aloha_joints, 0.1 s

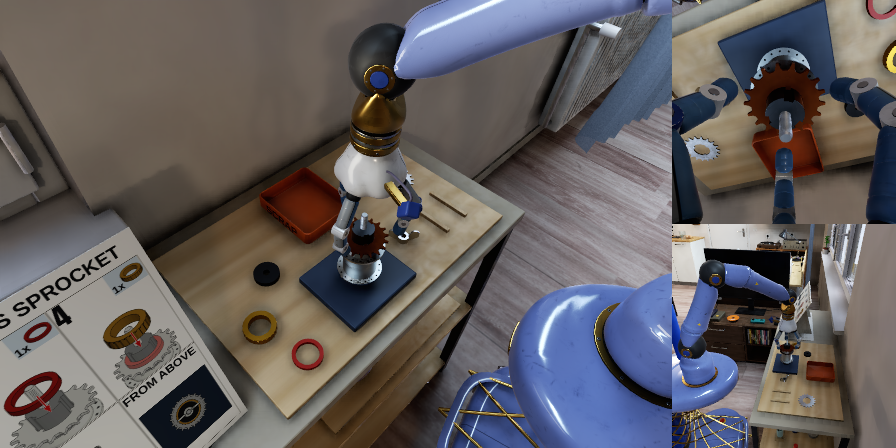R joints 13 19 28 104 -10 59 -7, 486 81 150, 1 1 -100, 89 45 1, 84, tips 0 -50 146, 43 25 147, -43 25 147. Torso joints 405. Camera 311 477 635, 32 -58 -75, -86 -51 2
[0.225, 0.333, 0.497, 1.810, -0.174, 1.032, -0.126, 0.59, 0.000, -0.050, 0.146, 0.043, 0.025, 0.147, -0.043, 0.025, 0.147, 0.405]

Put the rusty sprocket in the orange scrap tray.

[0.219, 0.346, 0.491, 1.830, -0.184, 0.997, -0.118, 0.60, 0.000, -0.049, 0.146, 0.044, 0.025, 0.147, -0.044, 0.025, 0.147, 0.405]
